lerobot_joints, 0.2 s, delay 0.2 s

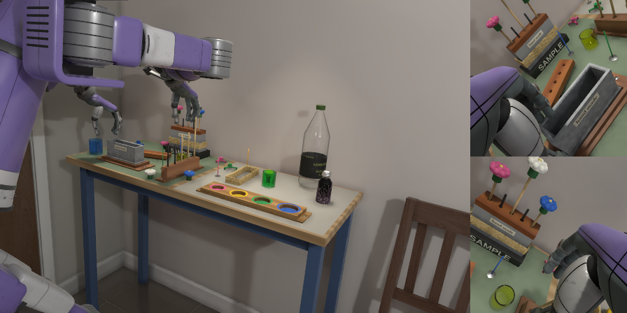R joints 114 13 -92 86 -131 77 -101, 593 52 180, 0 0 -100, 100 1 0, 47, tips 15 17 124, 21 78 125, 4 80 125, -12 80 122. L joints 34 68 -16 121 55 -57 19, 456 288 111, 0 0 -100, -94 33 0, 46, tips 15 -17 124, 21 -77 126, 4 -78 125, -12 -78 122. Torso joints 392. Base. Camera -348 -807 418, 80 54 -27, 57 -82 7
{"right_j1.pos": 114.1, "right_j2.pos": 12.5, "right_j3.pos": -92.3, "right_j4.pos": 86.4, "right_j5.pos": -131.0, "right_j6.pos": 77.4, "right_j7.pos": -101.1, "right_grip.pos": 49, "right_thumb_x.pos": 15.2, "right_thumb_y.pos": 16.8, "right_thumb_z.pos": 124.1, "right_index_x.pos": 20.9, "right_index_y.pos": 77.8, "right_index_z.pos": 125.1, "right_middle_x.pos": 4.1, "right_middle_y.pos": 79.5, "right_middle_z.pos": 124.8, "right_ring_x.pos": -12.4, "right_ring_y.pos": 80.3, "right_ring_z.pos": 121.7, "left_j1.pos": 34.2, "left_j2.pos": 68.2, "left_j3.pos": -16.0, "left_j4.pos": 121.4, "left_j5.pos": 55.2, "left_j6.pos": -57.3, "left_j7.pos": 18.7, "left_grip.pos": 48, "left_thumb_x.pos": 15.3, "left_thumb_y.pos": -16.5, "left_thumb_z.pos": 124.5, "left_index_x.pos": 20.9, "left_index_y.pos": -76.7, "left_index_z.pos": 125.6, "left_middle_x.pos": 4.1, "left_middle_y.pos": -78.1, "left_middle_z.pos": 125.3, "left_ring_x.pos": -12.4, "left_ring_y.pos": -77.6, "left_ring_z.pos": 121.7, "t1.pos": 392.2, "forward.pos": 0.0, "left.pos": 0.0, "turn_left.pos": 0.0}

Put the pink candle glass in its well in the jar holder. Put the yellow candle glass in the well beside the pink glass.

{"right_j1.pos": 106.9, "right_j2.pos": 5.6, "right_j3.pos": -96.4, "right_j4.pos": 72.0, "right_j5.pos": -136.5, "right_j6.pos": 67.9, "right_j7.pos": -101.6, "right_grip.pos": 52, "right_thumb_x.pos": 15.2, "right_thumb_y.pos": 13.9, "right_thumb_z.pos": 124.1, "right_index_x.pos": 21.0, "right_index_y.pos": 79.2, "right_index_z.pos": 125.0, "right_middle_x.pos": 4.1, "right_middle_y.pos": 79.1, "right_middle_z.pos": 125.7, "right_ring_x.pos": -12.4, "right_ring_y.pos": 80.1, "right_ring_z.pos": 121.7, "left_j1.pos": 49.1, "left_j2.pos": 58.7, "left_j3.pos": -23.0, "left_j4.pos": 98.3, "left_j5.pos": 62.3, "left_j6.pos": -56.9, "left_j7.pos": -2.5, "left_grip.pos": 47, "left_thumb_x.pos": 15.3, "left_thumb_y.pos": -16.5, "left_thumb_z.pos": 124.3, "left_index_x.pos": 20.9, "left_index_y.pos": -76.7, "left_index_z.pos": 124.6, "left_middle_x.pos": 4.1, "left_middle_y.pos": -77.1, "left_middle_z.pos": 125.3, "left_ring_x.pos": -12.5, "left_ring_y.pos": -78.0, "left_ring_z.pos": 121.6, "t1.pos": 392.2, "forward.pos": 0.0, "left.pos": 0.0, "turn_left.pos": 0.0}
